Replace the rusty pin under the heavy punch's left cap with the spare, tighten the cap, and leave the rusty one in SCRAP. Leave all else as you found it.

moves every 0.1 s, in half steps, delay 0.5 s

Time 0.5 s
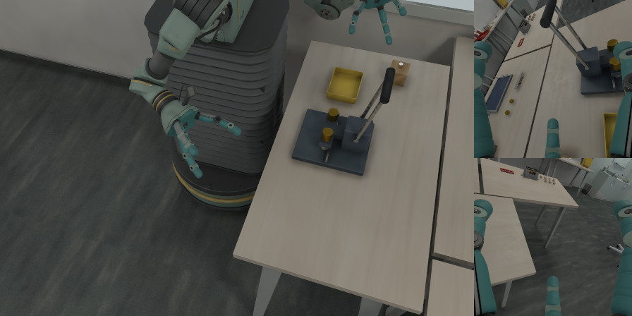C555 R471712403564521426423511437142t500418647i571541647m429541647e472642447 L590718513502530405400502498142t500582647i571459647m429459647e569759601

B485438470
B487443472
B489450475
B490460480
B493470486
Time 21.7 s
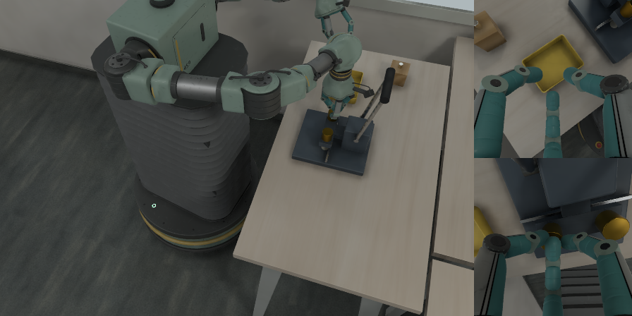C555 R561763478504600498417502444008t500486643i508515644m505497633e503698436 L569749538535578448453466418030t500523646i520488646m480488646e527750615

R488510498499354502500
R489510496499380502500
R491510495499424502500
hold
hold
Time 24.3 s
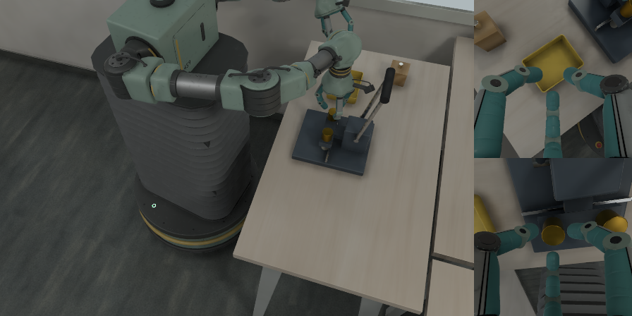C555 R560761479503600498411502454040t500472646i524514646m476514647e503696436 L569749538535578448453466418030t500523646i520488646m480488646e527750615

R497498501500646500500
R497498501500646500500
R498498499500646500500
R497496497500648500500e504532506
R497498497500648500500
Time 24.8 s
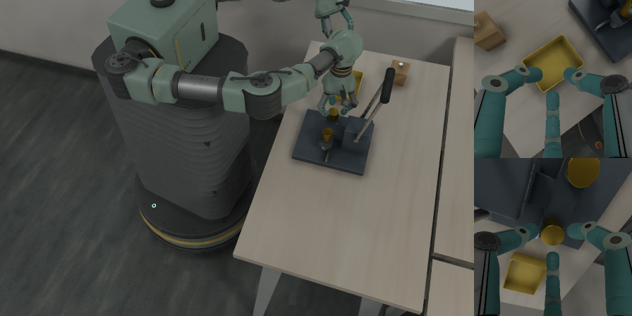C555 R560761479500600497416502554040t500472646i524514646m476514647e503699437 L569749538535578448453466418030t500523646i520488646m480488646e527750615

R496500499500648500500
R496504499500646500500
R496506499500646500500
R496510499501642498500m501500499
R496514499501620498500t500505498i494497498m508496497
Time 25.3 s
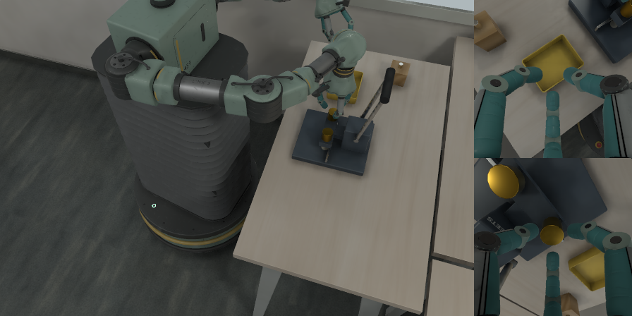C555 R560761479497600498506502600040t500472646i524514646m476514647e504704438 L569749538535578448453466418030t500523646i520488646m480488646e527750615

R496516499500590500500t500502500i499499500m501500500
R498512499500552500500t500506498i492495497m508495497
Rt500511496i486492493m515491493
Rt500498501i502501501m497501501
Ri505503503m495503502
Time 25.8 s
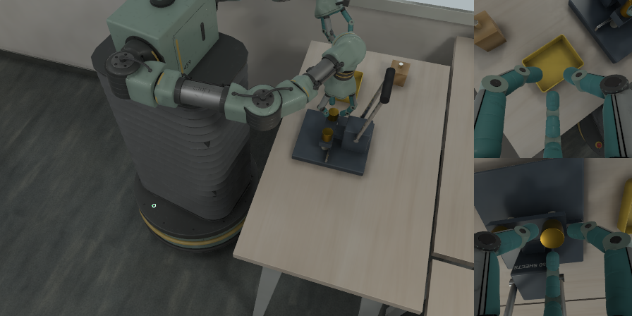C555 R560763479497600502589502546039t500472646i524514646m477513646e504712438 L569749538535578448453466418030t500523646i520488646m480488646e527750615

R496498500500500500500t500495502i506504503m494503502
Rt500498501i503502501
R496498499500498500500t500504500i496498500m504498500
R496498499500494500500t500505500
R496496499500484500500t500505500m505497500
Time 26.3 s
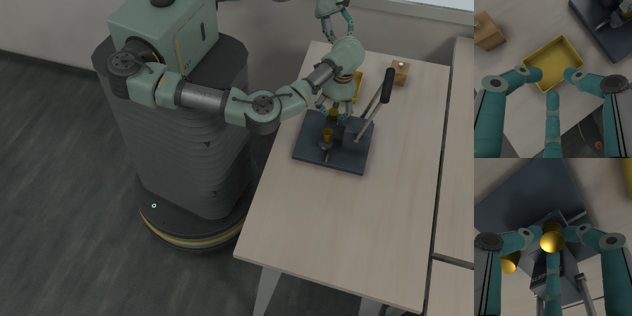C555 R560765478498600502599501516028t500477645i519510644m481511645e503716437 L569749538535578448453466418030t500523646i520488646m480488646e527750615

R498496499500472500500t500505500i495497500m502499500
R497496501500442500500t500501500i495497500m500500499
R497498501500406500500t500505498i494496497m508496497
R498496499500374500500t500513494i485491491m519490491
R499496497500356500500t500521489i477486484m529488484
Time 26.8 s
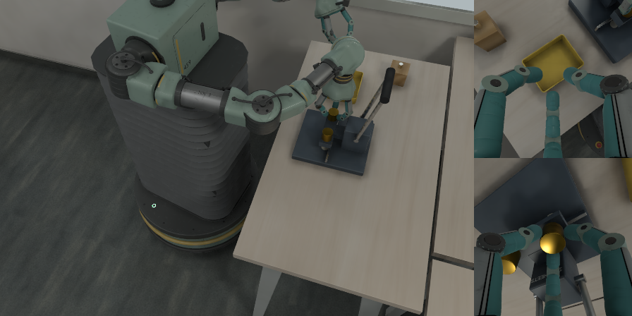C555 R560765479498600502598502518031t500477647i520511647m479512647e503716437 L569749538535578448453466418030t500523646i520488646m480488646e527750615

R498496499500348500500t500523487i474483481m533488480e504476508
R498494499500348500500t500518491i480488488m525490486
R497494501500348500500t500518491i478488487m525489486
R497494501500348500500t500520489i475488484m527487483
R497494501500348500500t500519490i476488485m525488485
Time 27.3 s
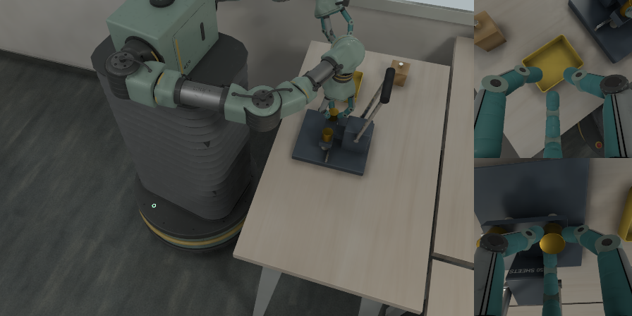C555 R559765479497600500574502567026t500479646i517510646m479509647e504712438 L569748538535578448453466418030t500523646i520488646m480488646e527750615

R497494501500348500500t500520490i475488484m527487484
R497494503500350500500t500522488i472486481m529486481
R497494503500350500500
R497494503500348500500
R495492502500348500500m528485482
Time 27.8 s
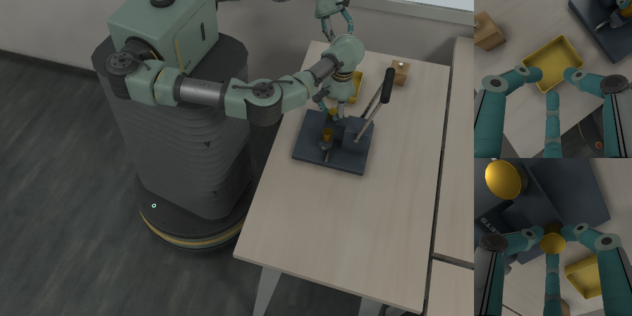C555 R560766478498600497475502597025t500480646i518509646m482510646e504707438 L569749538535578448453466418030t500523646i520488646m480488646e527750615

R495492502500348500500e499486497
R495492502500348500500e499488497
R496494500500348500500e499490497
R496492500500348500500i471487481
R496492500500348500500
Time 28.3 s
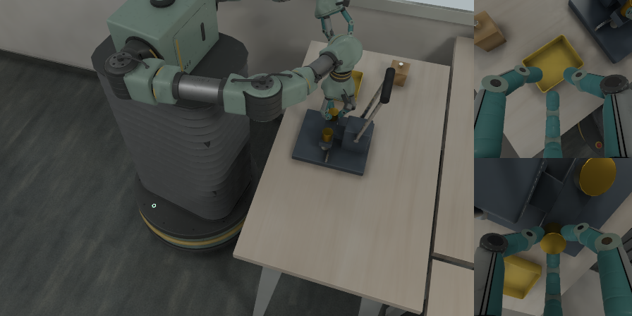C555 R560766478501600497406502535024t500480646i518509646m482511646e504701437 L569749538535578448453466418030t500523646i520488646m480488646e527750615

R496492500500348500500
R496492500500350500500
R496494500500350500500
R496494500500350500500
R496494499500348500500
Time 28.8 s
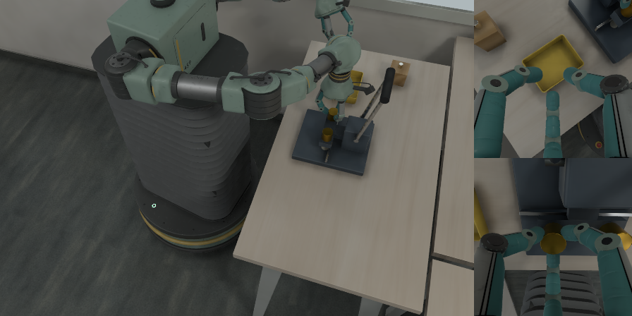C555 R560765478503600499433501425024t500480646i518509646m482510646e503698436 L569749538535578448453466418030t500523646i520488646m480488646e527750615

R496494499500374500500
R496494499500420500500
Rt500519491i474489484m526486485
Rt500514494i478492488m521489489
Rm521489488
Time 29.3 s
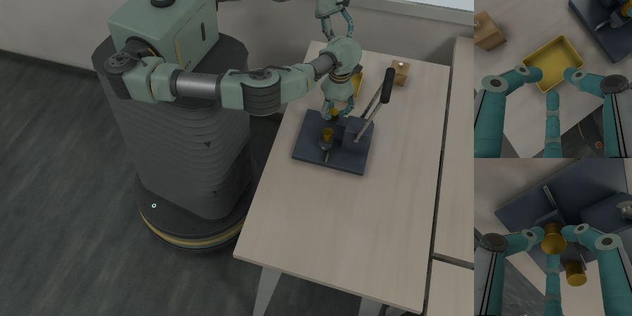C555 R560765479502600502534501406024t500480646i518509646m482511646e502695436 L569749538535578448453466418030t500523646i520488646m480488646e527750615

Rm522489488
Rt500515493
hold
R496494499
R496492499
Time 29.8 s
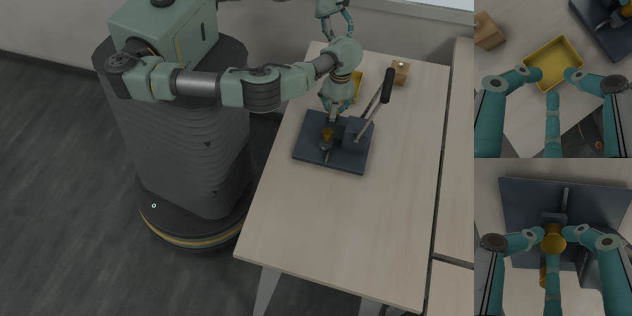C555 R560765479501600502572501431025t500480646i518510646m481511647e502694436 L569749538535578448453466418030t500523646i520488646m480488646e527750615

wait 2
R496490499500506500500t500508497i488495495m512494495
R496486499500518500500t500501500i499500500m501500500
R496480499501556498500t500499500i501501500m499501500e501504498
R496478499501598498500t500497499i501502499m498501499
R496482499501630498500t500497499i502502499m497501499
R496492500502642501500t500495500i504503500m496502500
R496496500502646501500i504502500
R496498500500646500500t500497501m498501500
R496498500500648500500
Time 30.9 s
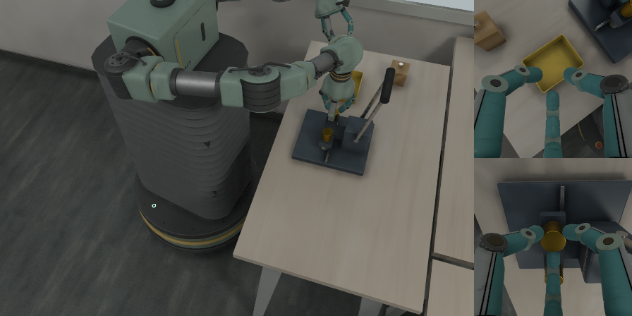C555 R560763479502600502559501420029t500478647i520511647m479512647e502693436 L569749538535578448453466418030t500523646i520488646m480488646e527750615

R497498501501646498500
R498498499501648498500e505520508
R498496499501646498500
R496498499500648500500
R496498500500646500500
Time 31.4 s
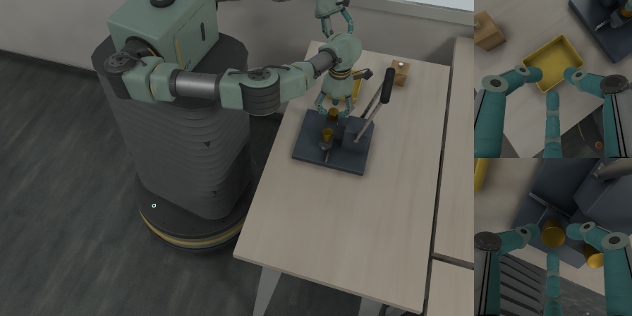C555 R560762478503600500463501407038t500473646i523514646m476514647e502694435 L569749538535578448453466418030t500523646i520488646m480488646e527750615

R497498501500646500500
R497496501500646500500e504522512
R498496499500648500500
R496498499500648500500
R496498499500648500500
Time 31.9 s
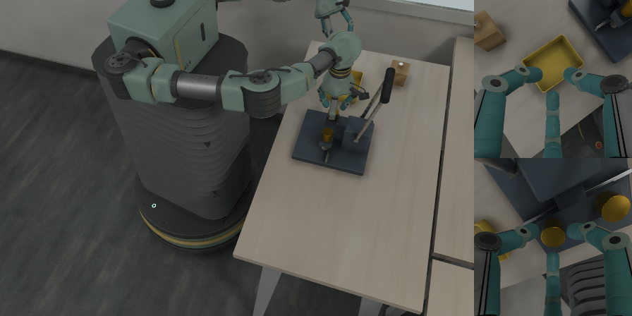C555 R560762478503600498403502475039t500472647i524514646m476514647e503697436 L569749538535578448453466418030t500523646i520488646m480488646e527750615

R496498499501646498500
R498498499500646500500
R498496499500646500500e502532505
R498498499500646500500
R496498499500648500500
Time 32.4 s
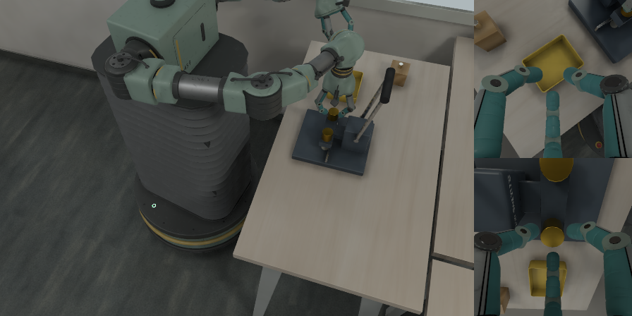C555 R560762479499600497431502572039t500472647i524514646m476514647e504701438 L569749538535578448453466418030t500523646i520488646m480488646e527750615

R497498497500648500500
R496498499501644498500t500501500m501500500
R496508499501628498500t500505498i495497498m506496497
R496516499500606500500t500501500i499499500m502499500
R496516499500570500500t500505498i494496498m507496498
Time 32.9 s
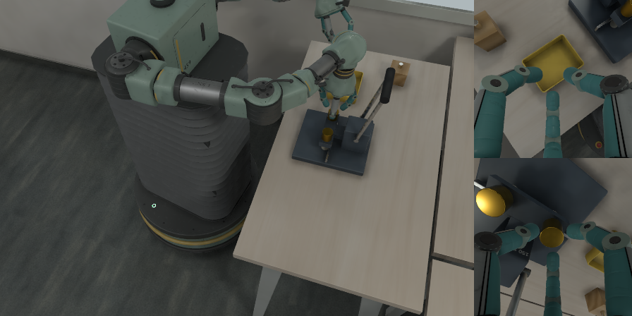C555 R560762479497600499537502593039t500472647i524514646m476514647e504706438 L569749538535578448453466418030t500523646i520488646m480488646e527750615

Rt500510496i489493495m512493495
Rt500499501i502501501m498501501
Rt500496502i504503502
Rt500495502m496502502
hold
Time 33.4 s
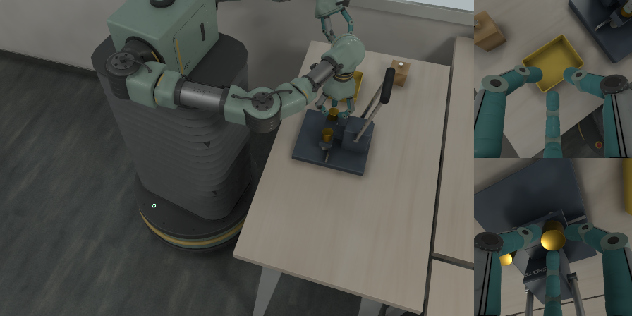C555 R560764478498600502597501526033t500475646i521512646m479512646e503713437 L569749538535578448453466418030t500523646i520488646m480488646e527750615

R498498499t500499500m499500500
Rt500505500i497498500m504498500
R498498499500496500500i496498500m505497500
R497498501500490500500t500505500i496498500m505497500
R496496500500478500500t500503500i496498500m501499500
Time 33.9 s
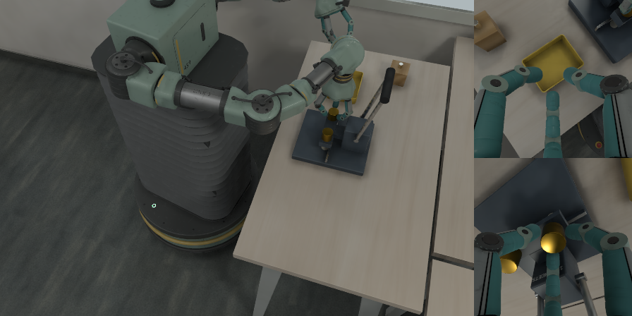C555 R559765479498600502599501516036t500474647i523513647m477513647e503715437 L569749538535578448453466418030t500523646i520488646m480488646e527750615

R496496500500460500500t500500499i496497500
R498496499500424500500t500502499i499499499m504498498
R498498499500388500500t500511496i489493494m516492493
R498498499500362500500t500518492i480488488m524488487
R497496501500352500500t500519491i479486487m526490486e503474510
R497496501500350500500t500517492i481487488m524491487
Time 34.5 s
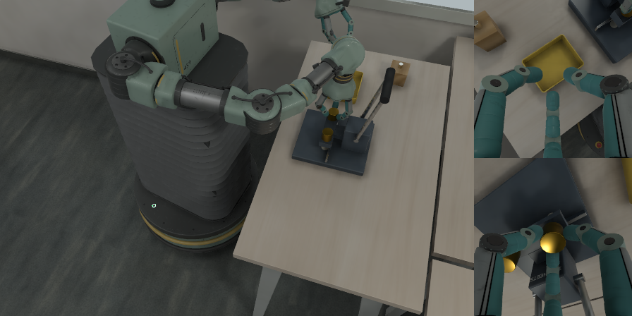C555 R560765479498600502598502521029t500478647i519511647m480511648e503714437 L569749538535578448453466418030t500523646i520488646m480488646e527750615

R497496501500350500500t500518491i480486487m525490486
R496494500500348500500t500520490i476485485m527488484
R496494500500348500500t500522489i474484483m529487482
R496494500500348500500t500523487i473483481m530486480
R496494500500350500500
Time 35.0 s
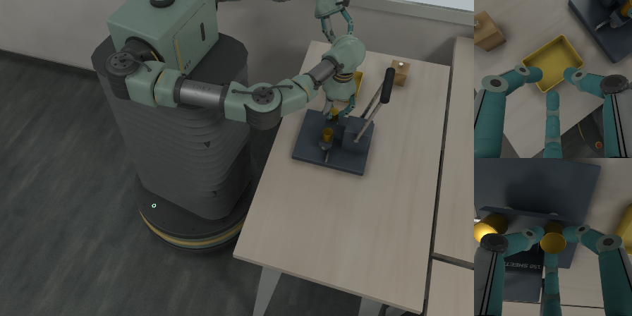C555 R560765478497600500557502582025t500480646i517511646m481509647e504709438 L569749538535578448453466418030t500523646i520488646m480488646e527750615

R496494500500350500500t500523488m530487481
R496494500500350500500e500484500
R496494500500348500500
R496494500500348500500
R496494500500348500500
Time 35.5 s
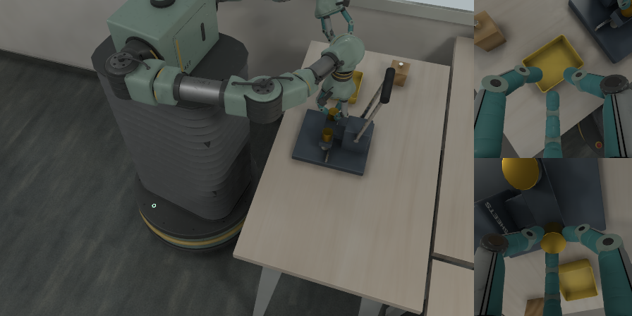C555 R560765478498600497455502589025t500480646i518511646m482509646e504704438 L569749538535578448453466418030t500523646i520488646m480488646e527750615

R496494500500350500500
R496494500500348500500
R496494499500348500500
R496492499500348500500e500494500
R496494499500350500500
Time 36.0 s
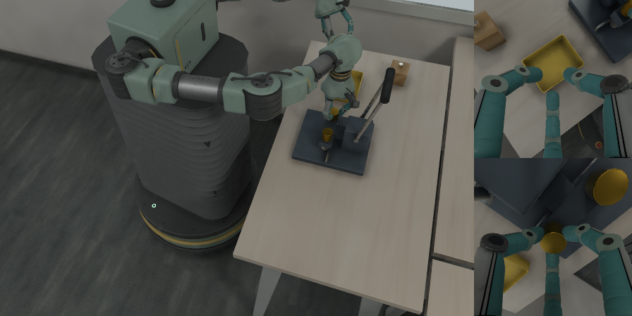C555 R560765478502600497400502502025t500480646i518510646m482510646e503700437 L569749538535578448453466418030t500523646i520488646m480488646e527750615

R496494499500350500500
R496494499500350500500t500520490i474485484m527487484
R498492499501348498500t500518491i476486485m524489486
R498494499501356498500t500520490i473484483m527487484
R498494499501396498500t500519491i475485484m525488485
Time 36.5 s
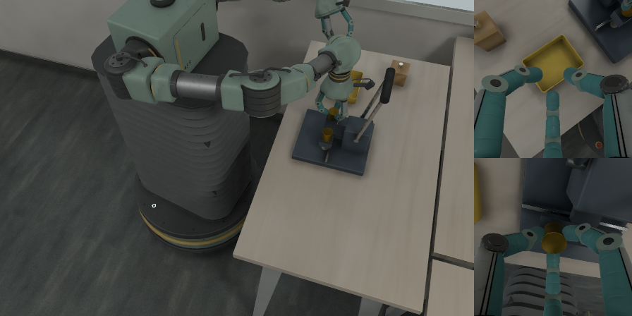C555 R560765479503600500451501413025t500480646i519510646m483510646e503696435 L569749538535578448453466418030t500523646i520488646m480488646e527750615

Rt500520490i474484483m527487484
R497494501500480500500t500522488i471483480m529486481
hold
hold
hold
